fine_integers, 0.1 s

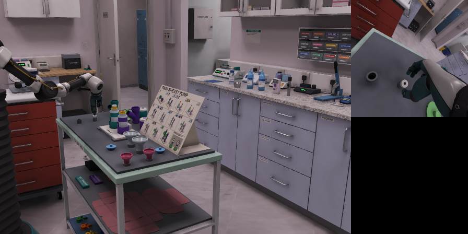R 578 -372 71, 0 0 -100, 82 57 0, 42, tips 15 18 124, 24 76 125, 6 76 125, -10 40 66, -21 39 60. Base. Camera -1286 -1572 613, 91 32 -26, 33 -94 0
57775,-37231,7126,-14575,-27825,23,4248,1488,1810,12409,2356,7560,12513,580,7556,12487,-959,3997,6560,-2122,3887,5972,0,0,0

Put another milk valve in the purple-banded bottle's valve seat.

57850,-37243,6224,-14613,-27818,18,3740,1488,2310,12409,2356,7160,12513,680,7156,12487,-959,3997,6567,-2109,3895,5992,2,7,1
